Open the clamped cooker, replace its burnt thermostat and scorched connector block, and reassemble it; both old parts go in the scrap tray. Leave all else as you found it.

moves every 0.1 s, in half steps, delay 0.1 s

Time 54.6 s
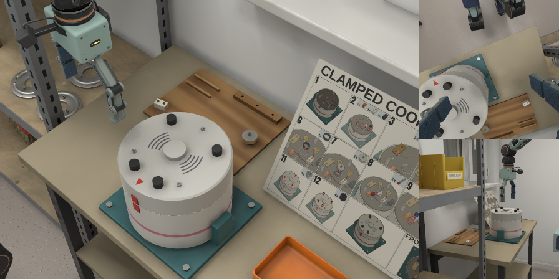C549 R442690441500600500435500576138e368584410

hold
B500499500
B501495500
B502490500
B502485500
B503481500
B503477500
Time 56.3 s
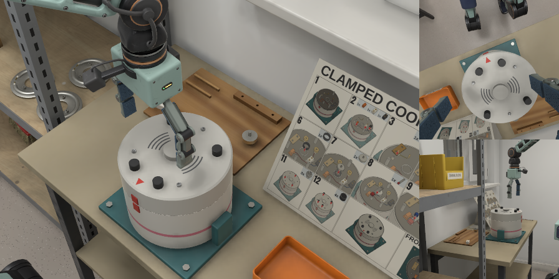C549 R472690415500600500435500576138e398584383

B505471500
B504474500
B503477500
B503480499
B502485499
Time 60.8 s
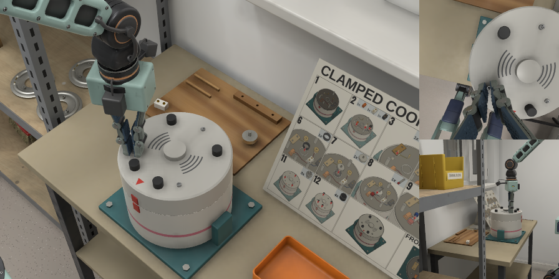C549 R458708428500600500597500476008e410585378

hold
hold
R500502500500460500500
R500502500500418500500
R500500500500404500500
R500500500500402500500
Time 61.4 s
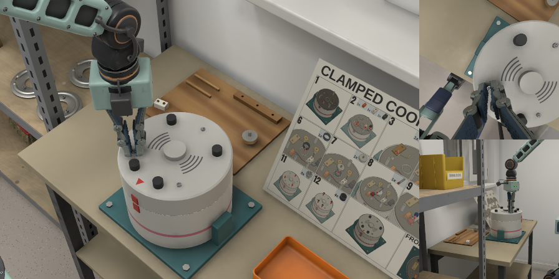C549 R458708428500600500599500514008e410585377

R500500500500402500500
R500500500500404500500
R500500500500404500500
R500500500498404499500
R500500500498404499500
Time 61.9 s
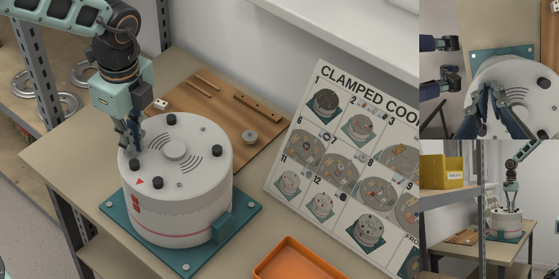C549 R458708428500600500548500588008e411585377

R500500500500404500500
R500500500500402500500
R500500500500404500500
R500500500500406500500
R500500500500406500500
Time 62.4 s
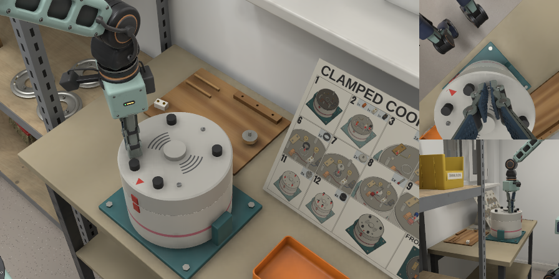C549 R458708428500600500460500592008e412585376

R500500500500404500500
R500500500498410499500
R500500500498444499500
R500500500500482500500
hold
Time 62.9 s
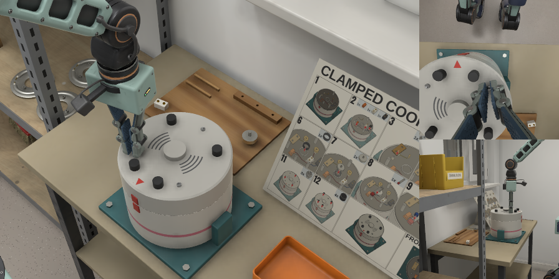C549 R458708428500600500410500544008e412585375

R500500500500500500500
R500500500500492500500
R500500500500458500500
R500500500500422500500
R500500500500406500500
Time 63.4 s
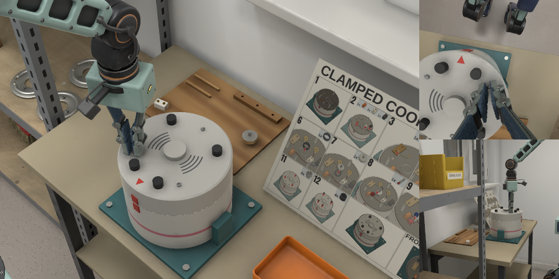C549 R458708428500600500403500523008e413585375

R500500500500400500500
R500500500500400500500
R500500500500402500500
R500500500500400500500
R500500500500400500500
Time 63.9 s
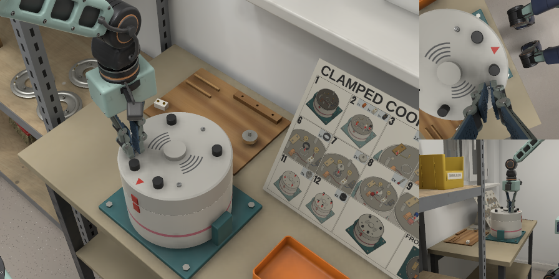C549 R458708428500600500424500435008e414585374

R500500500500402500500
R500500500500400500500
R500500500501400498500
R500500500501400498500
R503500499500400500500
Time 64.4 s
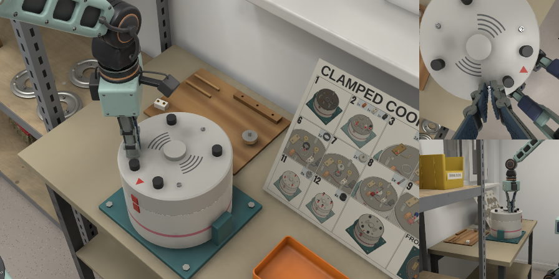C549 R458708428500600500509500400008e415585373

R503500499500408500500e512502491
R503500499500444500500
hold
hold
hold
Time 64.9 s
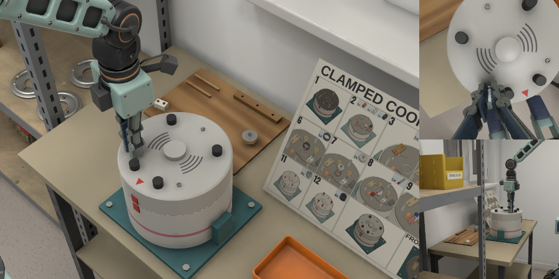C549 R458708428499600500559501419008e416585372

R500500500500546500510
R500500500500594500507
R500500500500610500500
R500500500498610499500
R500500500498610499500
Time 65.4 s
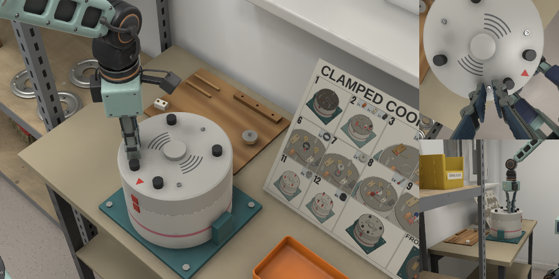C549 R458708428500600500497500400015e415585373

R500500500500608500500
R500500500500608500500
R500500500500610500500
R500500500500608500500
R500500500500608500500
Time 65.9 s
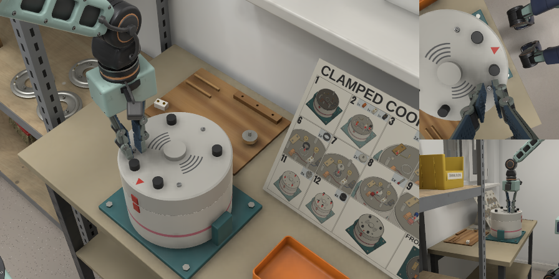C549 R458708428500600500413500451015e414585374

R500500500500610500500
R500500500500608500500
R500500500500606500500
R500500500500606500500
R500500500500610500500
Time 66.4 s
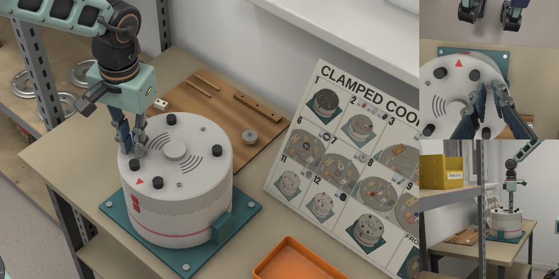C549 R458708428500600500414500550015e413585375

R500500500500608500500
R500500500500610500500
R499500502500608500500
R500500500500610500500
R500500500500610500500
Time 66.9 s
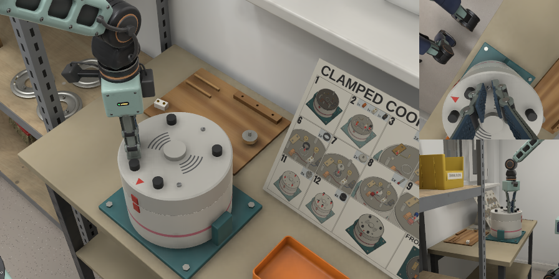C549 R458708428500600500499500600015e412585376

R500500500500608500500
R500500500500606500500
R500500500500608500500
R500502500500610500500
R500502500500610500500
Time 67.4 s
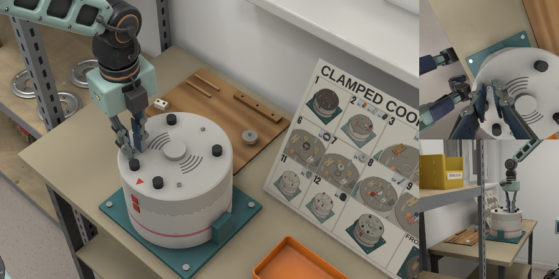C549 R458708428500600500585500552015e411585377

R500502500500594500485
R498502499500520500500
R498502499500442500500
R500500500500406500500
R500500500500398500500
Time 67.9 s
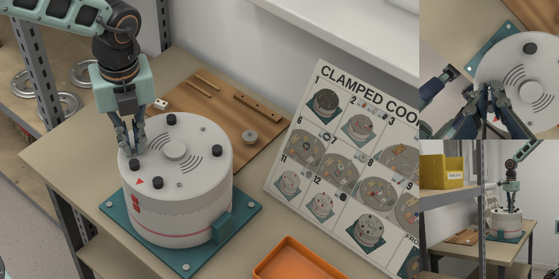C549 R458708428500600500593500536008e410585377

R500500500500398500500
R500500500500398500500
R500500500500398500500
R500500500500398500500
R500500500500400500500
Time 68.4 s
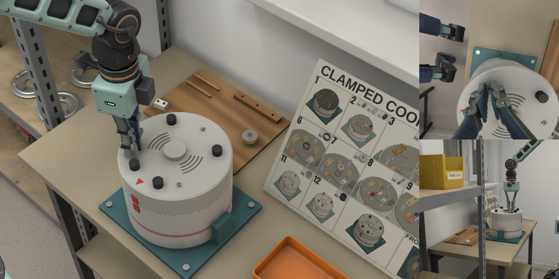C549 R458708428500600500522500598007e411585377

R500500500500400500500
R502500501500398500500
R502500501500398500500
R502500501501400498500
R502500501501400498500
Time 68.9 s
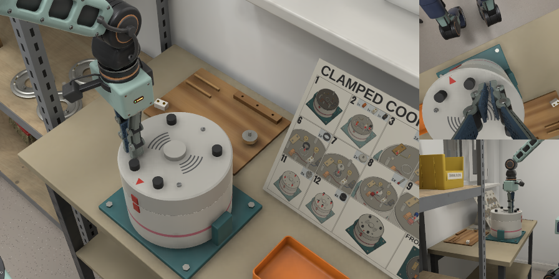C549 R458708428500600500432500573007e412585376

R502500501500400500500
R502500501500398500500
R500500500500398500500
R500500500501398498500
R500500500501396498500
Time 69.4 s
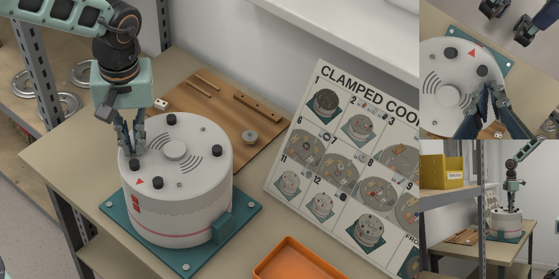C549 R458708428500600500401500485007e413585375

R500500500498398499500
R500500500498398499500e511502493
R500500500500400500500
R500500500500398500500
R500500500500398500500
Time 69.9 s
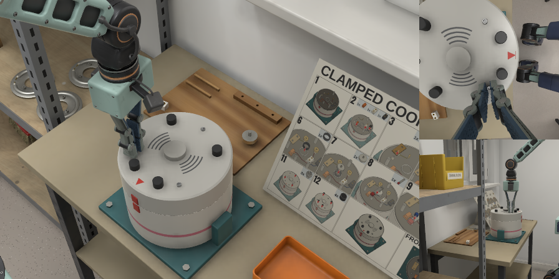C549 R458708428500600500457500410007e415585373

R500500500500398500500
R500500500500398500500
R500500500500398500500
R500500500500404500500
R500500500500442500500
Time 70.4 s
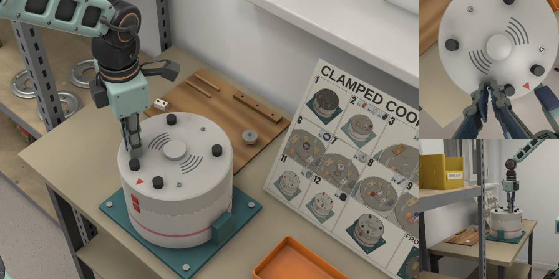C549 R458708428500600500549500413007e416585372

R500500500500480500500
hold
R500500500500500500500
R500500500500508500510
R500500500500546500507
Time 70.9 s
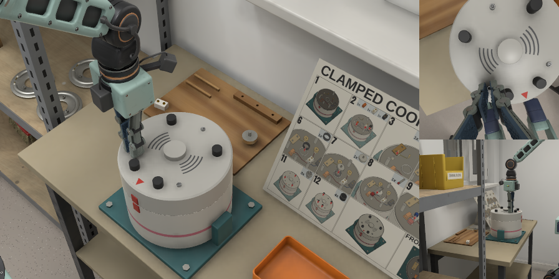C549 R458708428500600500563500422007e416585372

R500500500500588500500
R500500500500606500500
R500500500500608500500
R500500500500608500500
R500500500500610500500
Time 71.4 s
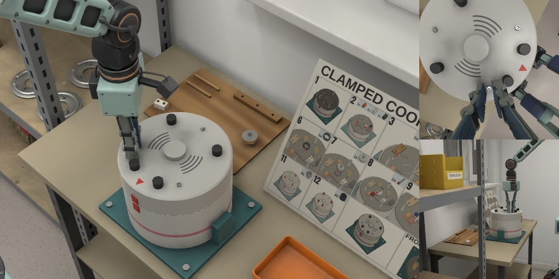C549 R458708428500600500482500402015e415585373

R500500500500608500500
R500500500500608500500
R500500500500610500500
R500500500500610500500
R500500500500610500500
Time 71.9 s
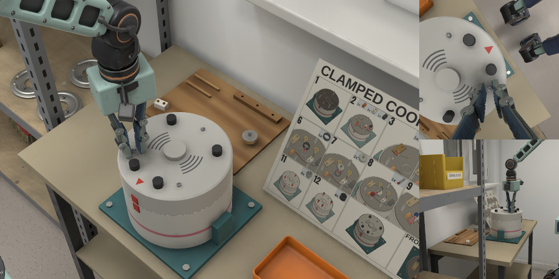C549 R458708428500600500406500466015e414585374

R500500500500610500500
R500500500500612500500
R500500500500610500500
R500500500500610500500
R500500500500610500500
